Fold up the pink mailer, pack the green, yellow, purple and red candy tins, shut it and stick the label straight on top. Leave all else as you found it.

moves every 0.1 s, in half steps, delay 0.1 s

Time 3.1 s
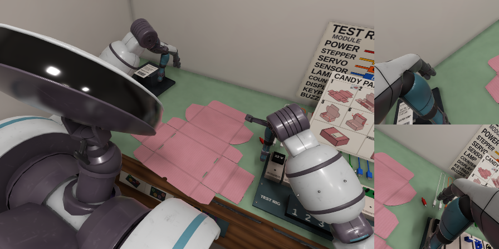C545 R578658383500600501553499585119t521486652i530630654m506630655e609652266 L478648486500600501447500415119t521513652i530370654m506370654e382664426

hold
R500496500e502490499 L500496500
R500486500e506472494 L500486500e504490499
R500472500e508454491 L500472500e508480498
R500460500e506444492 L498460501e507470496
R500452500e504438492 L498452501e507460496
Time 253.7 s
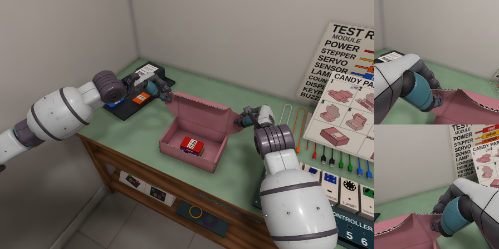C545 R551641397455568557575494566003t522544653i530565654m506569655e569642239 L482641430573569503498506400003t522456653i529435654m506430655e348637340

Rt501516494 Lt501484494
Ri499493497m501492497 Lt501484495i500509497m501508497
Rt501515495
hold
Rm500493497 Li499508496
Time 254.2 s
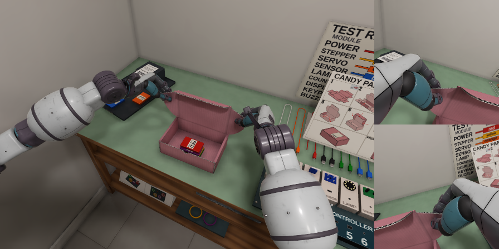C545 R551641397455569557575494566000t522546652i529564653m506568654e569642239 L482641430573569503498506400000t522454653i530436654m506431654e348637341

hold
R499500498500504500500 L499500498500498500500
R492502488500516500500 L496502486500486500500
R484502479501528502500 L493502475500472500500e513536475
R478504475501534502500 L497502469499466498500e524546471
R474502481501536502500e450544510 L503502468499464498500e537548470
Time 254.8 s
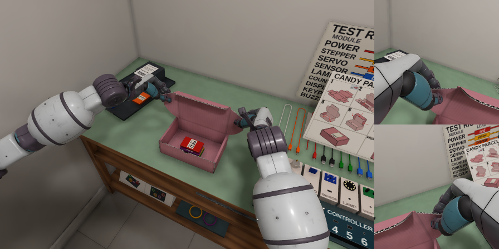C545 R549641395463568563583495555000t521546652i529564653m506568655e563649238 L481641427572568513511506401000t522454653i529436653m507431655e350644336

R467504486501536502500e444542521 L508502465499464498500e550548471
R461504491501536502500e434542530 L517504464497464499500e560546473
R450506496499536503500e427540542 L528506461497464499500e574544475
R444504501501534502500e425534547 L536504459499466498500e582540478
R447508504504528500500i500489496e435530536 L539506460503474497500m500503498e568536476
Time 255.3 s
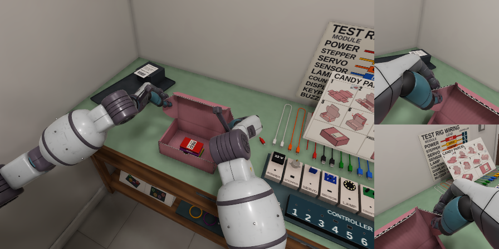C545 R541641391485567573597496524000t522548652i529567654m506565653e546660245 L483641419565567535544505410000t522452653i529433654m507435653e366655329

R452512502509518496500i501490496m500498499 L534512463508482494500e544532471
R460524490518508492500 L518522461518492492500m499499500e503532459
R465534476526500488500 L505534458526500488500t499485494m500501499e470534443
R469544470526496488500 L500544456527504488500e456534437
R472548473524494489500 L499548459524506489500
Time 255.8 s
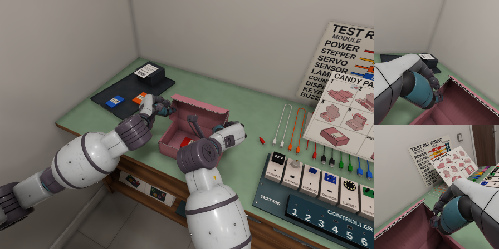C545 R534645387500554584599487509000t525548652i530572655m506564653e537668236 L484644411565554554557514419000t525451652i529428655m506434653e365664316

R475554478520494491500 L500554465519506489500
R477558482516494493500 L502558471516506491500
R478560486513494494500e485516452 L504562474511506495500e477516458
R482552489509496496500e490510463 L505552478509504496500e482510469
R485536496504496498500 L508538483e489504481
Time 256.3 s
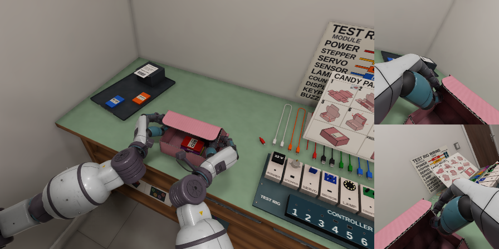C545 R530656379503538593597478506000t524548652i531573655m506564653e532673221 L481655403569538562558523422000t525451652i529427656m506434652e357670303

L510520493e498500495
R491508509497494499500 Le499498503
hold
hold
R490512507 L513514499
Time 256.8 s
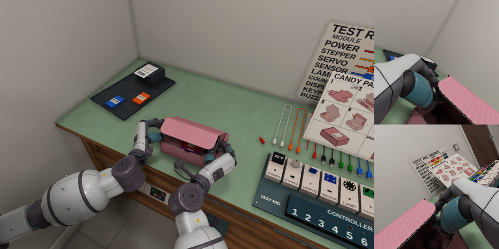C545 R530658379503536593597477506000t524548652i531574655m506564653e532673220 L481658402569536563558524422000t524451652i529427656m506434652e357670301

R489518505t500511496i499487496 L510520498t499489496i500513496m500501500
R489518505t500504499i500496499m500499500 L510518498t500496499i500505499
Rt500499500i500501500m500501500 Lt500501500i500499500m500499500
hold
R496504506t499499500m500502500 Lm500498500
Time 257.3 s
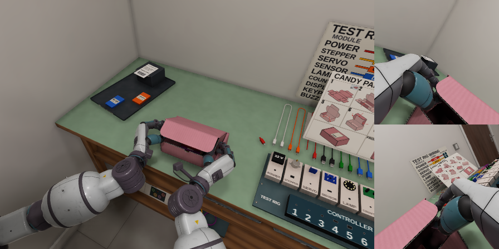C545 R529661379502537593597477507004t525547653i531577656m506564653e531674219 L481660402569537562558524422003t525453653i530424656m506434652e357670301

Rt499499500i500498499m500502500 Lt499501500i500501499m500498500
Rt499497500i500500499m500504500 Lt499503500i500500499m500496500
Rt498492500i500503499m500509501 Lt498509500i500497499m500492501
Rt498490500i499504498m500512501 L504504500500502500500t498509500i500497498m500491501
R498502501500500500500t498494500m500510501 Lm500492502
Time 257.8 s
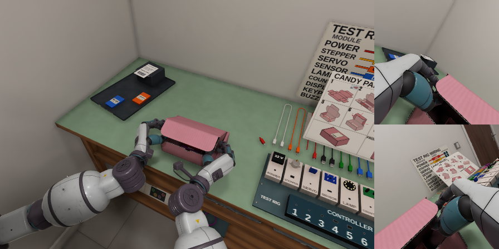C545 R529661379501537593597477508014t524541653i531581655m506571653e532673219 L482660401570537561557523421014t524458653i530420656m506428653e357670301

Ri499500499m500506501 Lt498503500i500501498
Rt499500500
R499502498i500497499 L499500498i500504499m499499500
R504494479i500496499 L486494493
R509486456i500495499 L471490489i500505499
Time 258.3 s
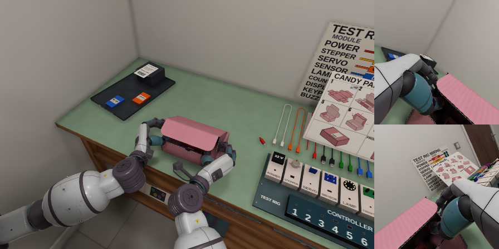C545 R529661378502537593597477508024t522537653i530583654m506579654e532673217 L482661401570537561556523421023t522462653i530418654m506421654e356670300

R510480445i500497500e524490452 L464486483t500501501i500503500
R512480444500498500500t499496500i500503501m500504500e531486451 L463486482i500501501
R522478457500494496500t499493500i500507501m500507500e545478453 L465488485i500499501
R533478472500488489500t499490500i500510501m500510500 L465486490t500502500i500497501m500497500
R542474492500480485500t500489500i500511500m500511500 L466476493500502504500t500506499i500494500m500494500e458480508
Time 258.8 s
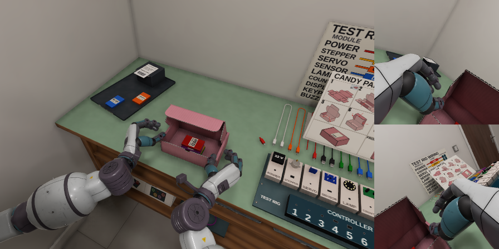C545 R533655365499537593596474511032t521532653i530584654m506584654e542668205 L472657397570537561556523421022t521464654i530421654m505421654e345668298

R546476505499474483500t500489500i500511500m500511500 L467466495499504507500i500494500e455470522
R548476513498472481500i500507500 L470452501496508511500t500504500e456464533
R549478515498472481500 L472444506494508511500e457458541
R550476514498472481500 L475446507496508511500e461456544
R547478512499474483500 L479452507498508510500e466460537
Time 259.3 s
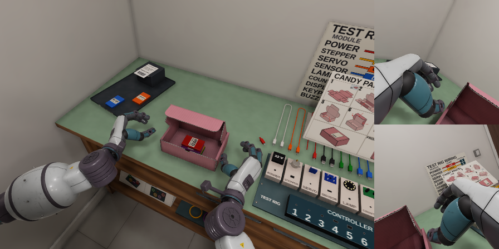C545 R545648367484540590585459533056t521520653i530596655m506596654e565651200 L463645397570544556550525417034t521469653i530415654m505415654e334658307

R529488506500484489500 L486474504497506508500
R510494502 L496490502499502503500
hold
L500500500
hold
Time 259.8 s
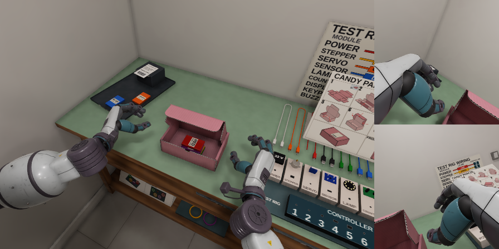C545 R549646368478541588578453541056t521520653i530596655m506596654e570646200 L461641397570548553546527415034t521469653i530415654m505415654e331655309

hold
hold
R498500501
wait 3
B503498501
B512491505
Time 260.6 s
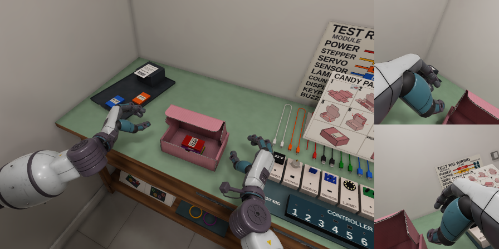C545 R549646369478541588579454541056t521520653i530596655m506596654e571646200 L461641397570548553546527415034t521469653i530415654m505415654e331655310

B523483509
R509508505 B529479511
B528480511
B520486508
hold
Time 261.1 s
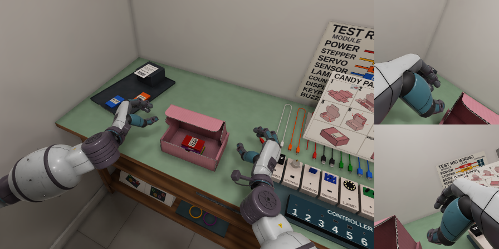C545 R559647381475542588577454544056t521520653i530596655m506596654e585646213 L470641407568548555549527417034t521469653i530415654m505415654e342655314

hold
hold
hold
hold
hold
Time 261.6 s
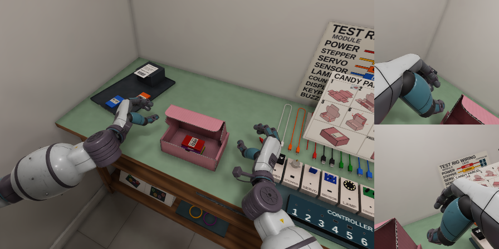C545 R557646381475541588577453544056t521520653i530596655m506596654e585646213 L468640406568548556549527417034t521469653i530415654m505415654e342655314

hold
hold
hold
hold
R508500514499486492500 L505466502496508510500t500502500i500498500m500498500
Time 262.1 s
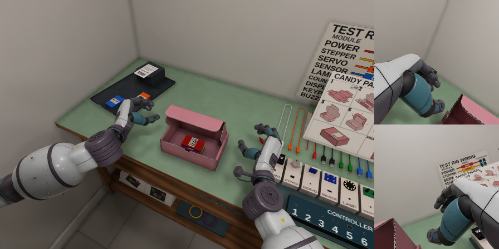C545 R557646381475541588577453544056t521520653i530596655m506596654e585646213 L468641406568548556549527417034t521469653i530415654m505415654e342655314

R512498525499472483500 L508432503492516523500t500505500i500495500m500494500e486444571
R515494531501468480500 L512418502492520527500t500509500i500491500m500491500e488426587
R512500530499466481500 L515430500490520528500t500511500i500490500m500489500e497430583
R512498530499466481500 L522442500488522529500t500512500i500489500m500489500
R510498530499466481500 L530456499488522529500
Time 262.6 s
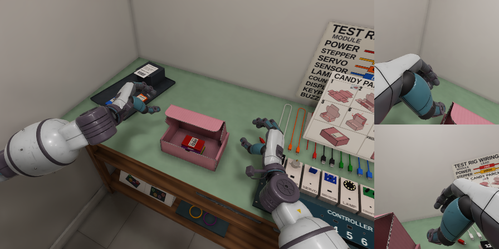C545 R559646388461547579556443561056t521520653i530596655m506596654e594635219 L471625406563565542531529409054t521479653i530405655m505405654e341639334

R507500532499466481500 L536472498490522528500
R505500533499466481500 L540482499490522528500
R502504536499468481500 L545492499490520528500
R498506538499468481500 L549496497490520528500
R495508536499466481500 L551502498490520528500e556468553
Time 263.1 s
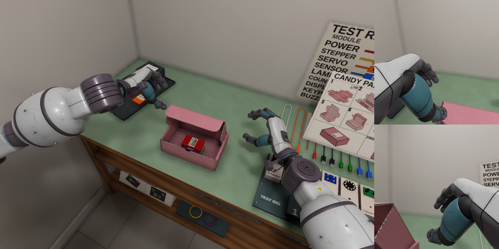C545 R559648397448556565524436573056t521520653i530596655m506596654e600625233 L481620405549584524505525403066t521485653i530399654m505399654e353630350

R494506537499466481500 L551504498490522528500
R493508540498466479500 L551504498490522528500
R491510541498468479500e493478578 L552506496490520528500
R490512539498468479500e487484579 L552506496490520528500
R487514538497468482500 L553506498489520526500
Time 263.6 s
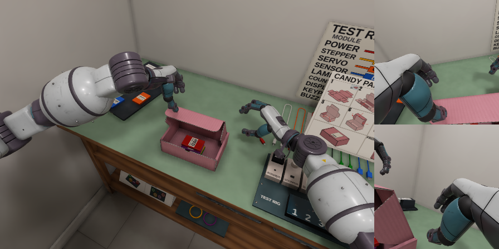C545 R556651406442566547488436576056t521520653i530596655m506596654e598620253 L495623403528596508481513403066t521485653i530399654m505399654e371621362

R484512539497468482500 L553506498489520526500
R479516539498468479500 L552506496490520528500
R472520537498468479500 L552506496492520527500
R465526536498468479500 L550508497493518525500
R452534530499470481500 L532504498495512515500
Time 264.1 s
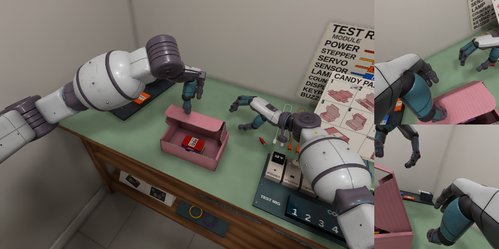C545 R550657416443577528454442567056t521520653i530596655m506596654e590616277 L508625402502600495462496408066t521485653i530399654m505399654e393613370

R440542527499472481500
R431546522499474483500 L496498500500500500500
R428542519498476484500 L496498500
R433546516498478486500
R441542515499480487500
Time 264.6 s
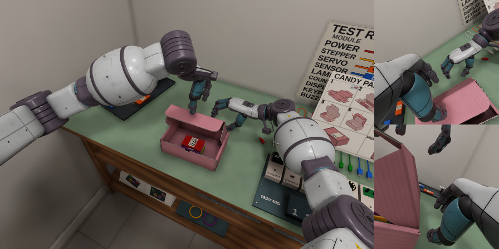C545 R533669421451586514430451553056t521520653i530596655m506596654e576615296 L510625402497600494459493409066t521485653i530399654m505399654e395612370

R464528508499488492500
hold
R500498500
hold
hold
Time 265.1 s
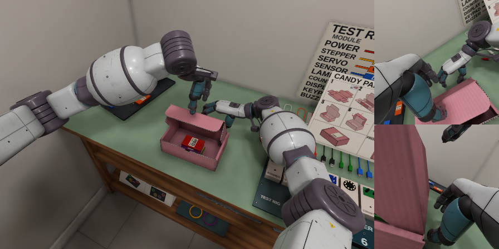C545 R527674423454588510424455547056t521520653i530596655m506596654e572615300 L510625402497600494459493409066t521485653i530399654m505399654e395613370

hold
hold
L498500501e494494502
hold
hold
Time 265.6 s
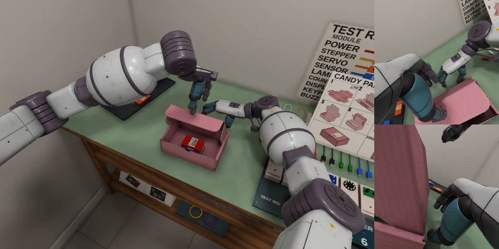C545 R527674423454588510424455547056t521520653i530596655m506596654e572615300 L510625402497600494459493409066t521485653i530399654m505399654e394612371

hold
hold
R495502493 L503518501
R490504487 L504534500
R489508485 L501538491500498500500
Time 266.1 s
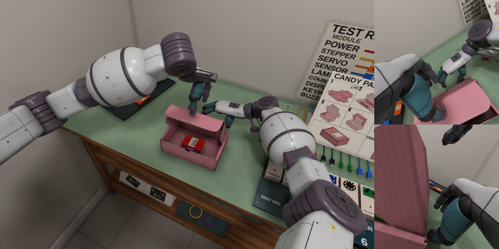C545 R526674421454588510424455548056t521520653i530596655m506596654e573615298 L510629402497600493459493409066t521485653i530399654m505399654e394614370

R490506487 L493532483500498500500
L488530477
R497500497 L488532475
L490532476
L491534478
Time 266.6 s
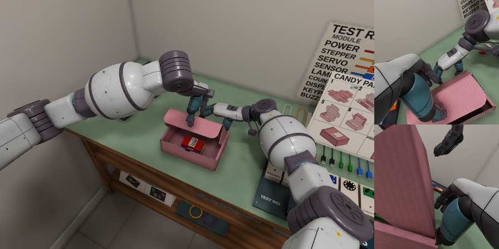C545 R525675420454588511424455547056t521520653i530596655m506596654e574616297 L508637396497600494460493409066t521485653i530399654m505399654e390619367

L491536478t501500500e481514490
L492534481
L494522492
L498508496
hold
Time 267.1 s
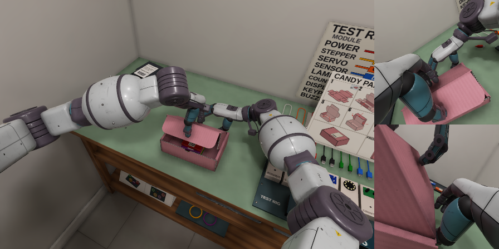C545 R525675420454588511424455547056t521520653i530596655m506596654e574616297 L506644392497600493460493409066t522485653i530399654m505399654e387622365

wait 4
L502500499
hold
hold
hold
L502514504507500497500
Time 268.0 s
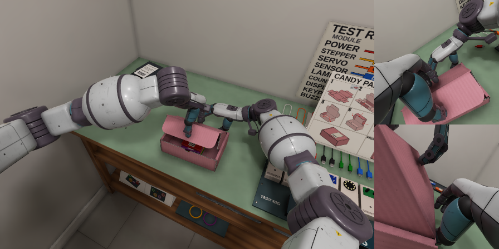C545 R525675420454588511424455547056t521520653i530596655m506596654e574616297 L507644392497600493460493409066t522485653i530399654m505399654e387622365

L504526509513500495500
R500502500 L506534515509500496500
L508534520506500498500t500499500
L511534521499500498500
L509530522498500501500
